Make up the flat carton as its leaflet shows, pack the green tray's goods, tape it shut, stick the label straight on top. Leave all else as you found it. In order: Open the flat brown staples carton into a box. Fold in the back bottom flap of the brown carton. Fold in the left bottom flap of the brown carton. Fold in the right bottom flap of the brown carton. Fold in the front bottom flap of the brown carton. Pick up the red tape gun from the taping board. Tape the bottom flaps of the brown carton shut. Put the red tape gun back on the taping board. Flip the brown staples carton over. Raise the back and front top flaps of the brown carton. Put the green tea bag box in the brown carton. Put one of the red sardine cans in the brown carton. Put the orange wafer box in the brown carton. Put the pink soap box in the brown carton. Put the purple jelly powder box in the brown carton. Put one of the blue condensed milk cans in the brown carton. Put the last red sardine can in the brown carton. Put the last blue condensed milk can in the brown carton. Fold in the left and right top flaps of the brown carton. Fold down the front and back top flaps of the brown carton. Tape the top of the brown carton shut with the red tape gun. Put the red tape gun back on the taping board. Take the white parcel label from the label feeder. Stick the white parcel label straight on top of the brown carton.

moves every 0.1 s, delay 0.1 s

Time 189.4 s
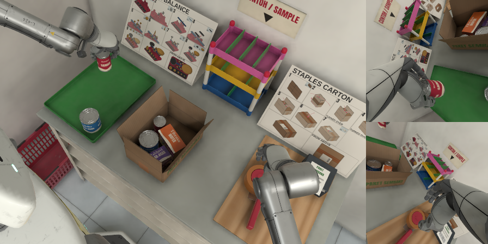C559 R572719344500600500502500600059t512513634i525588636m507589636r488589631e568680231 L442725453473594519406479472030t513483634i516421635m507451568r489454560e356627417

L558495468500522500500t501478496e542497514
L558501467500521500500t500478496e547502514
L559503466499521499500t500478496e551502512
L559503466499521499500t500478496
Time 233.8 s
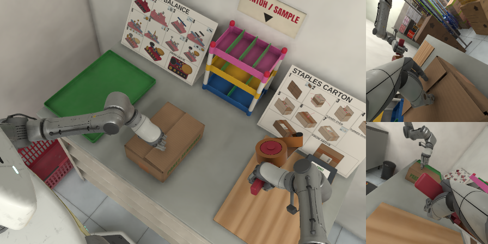C559 R573753350476597506434479572000t523565614i522542578m506537575r490534574e572677258 L489764386526595520421508561025t514477633i516419635m507453578r489456570e375729374

R475463544503521514500t504518484i502506480e501495506
R475463544504520514500t505519484e501496507
R476463544505519514500t505519483r501512479e500497509
R476465544505518514500e500496512
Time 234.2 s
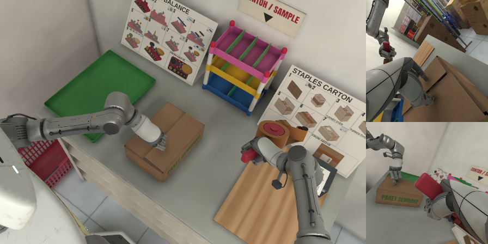C559 R564740367461590517461467586000t523566613i522541578m506536575r490533573e573675260 L489764386526595520421508561025t514477633i516419635m507453578r489456570e375729374

R475467543505517513500e499498513
R475471543505517513500i501507480e497502514
R476474542506517513500r500512479e496502516
R476478540507517514500t504518484e495504519
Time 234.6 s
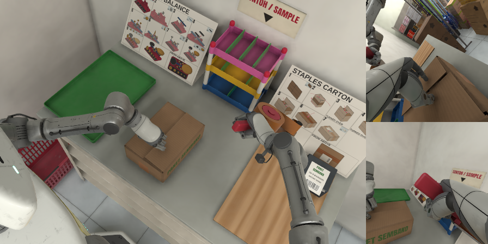C559 R555726386448579533491457590000t523566613i522541578m506536575r490533573e572673265 L489764386526595520422508561025t514477633i516419635m507453578r489456570e375729374

R476482539508517515500i501508480e493507520
R477485539509517516500e490512522
R477487539509517517500m502511489r501512479
R477489539508518519500t504517484i502508480m502511490
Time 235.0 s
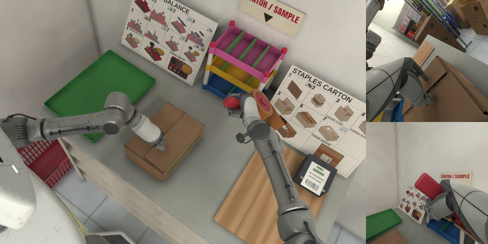C559 R545717404441561553524450584000t523566613i521541578m506536575r490533572e570676273 L489764386526595520422508561025t514477633i516419635m507453578r489456570e375729373

R476490538509519520500i502509480
R475490538509520520500
R475490538509521521500
R474489539510521523500t504516485
